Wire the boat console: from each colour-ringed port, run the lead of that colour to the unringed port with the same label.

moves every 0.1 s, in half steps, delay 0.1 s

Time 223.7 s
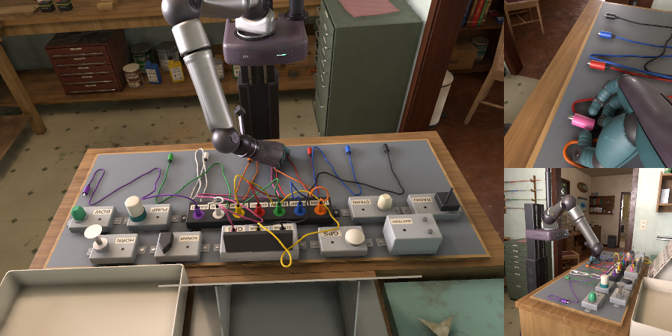C543 R502698474507585552600498490011t518529606i518565608m507543574r490540566l478539560e448583489

R501500502i500495500
hold
Rt499499500i500495500
Rt500501499i501497499
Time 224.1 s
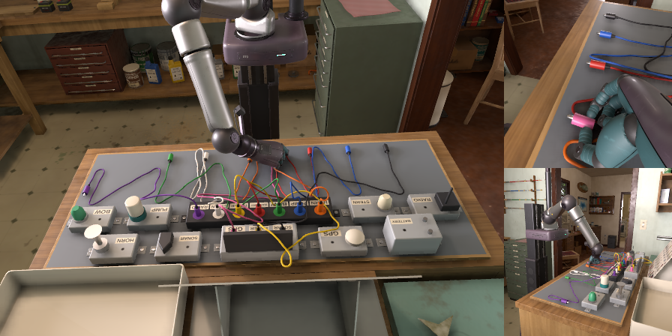C543 R502698474507585552600498490005t518532607i518560608m507543574r490540566l478539560e448583489

Rt500507497i501493496m500500497r500500497l501500498
Rt501513494i502488493l501500497
Rt501514494i502487493m500500497r500500497
Rm500500497r500500497l501500497
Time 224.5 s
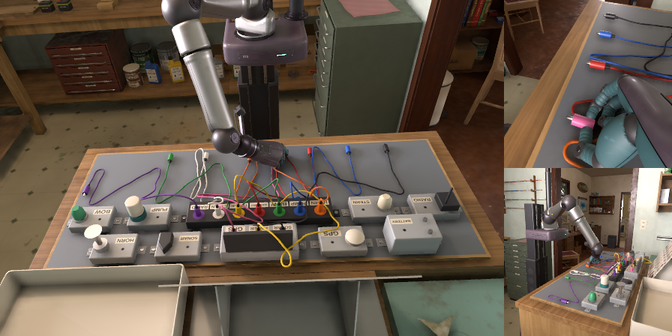C543 R503698474507585552600498490003t518533606i518557607m507543572r490540564l479539558e448583489

Rm500500497r500500497
Rt502514492m500500497r500500497l501500498
Ri494490494m500500497r500500497l500500498
hold
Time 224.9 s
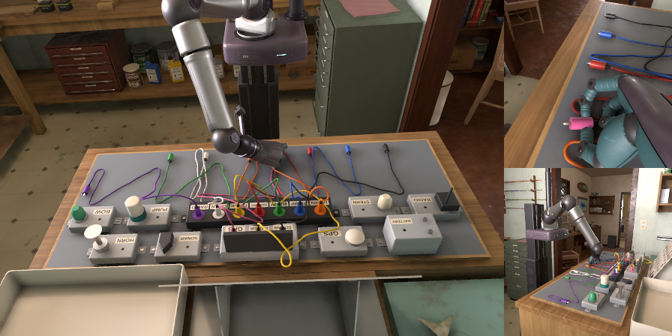C543 R502698474507585552600498490001t516533607i527555608m507544568r490540561l479539555e448583489

Rt503514493m500500497r500501497l500500498
hold
hold
Rt503514492m500501498r499501499l500501499
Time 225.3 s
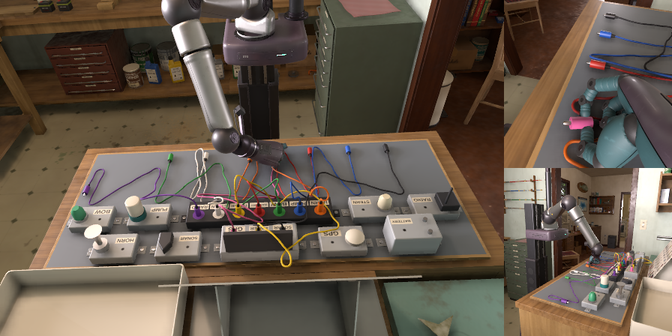C543 R502698474507585552599498490000t516534607i527555608m507544565r490541557l479539553e448583489

hold
hold
Ri494489493m500501499r500501499l500501499
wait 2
Ri503486492r500501499l500501499
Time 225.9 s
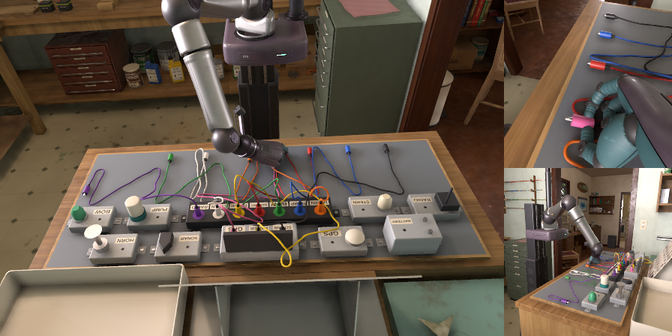C543 R503698474507585552600498490002t517534606i519557608m507545563r490542556l478541551e448583489

R497498499
R498478496
R501450491494502501500
R510418472478508500500
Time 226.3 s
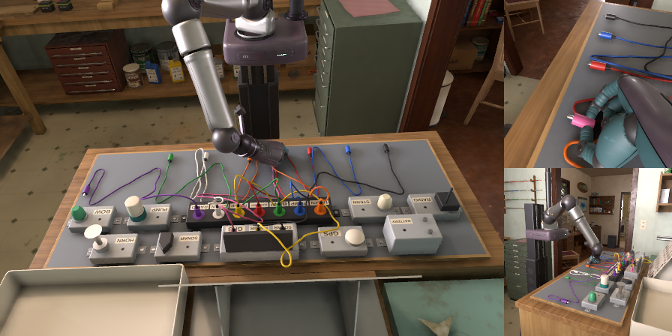C543 R503698474507585552600498490002t517534606i518557608m507545562r490543556l478542551e449583490

R520394450458516503500
R531390424439524504500e490386567
R538394406429532506500e488398570
R543408391427536507500e491422560
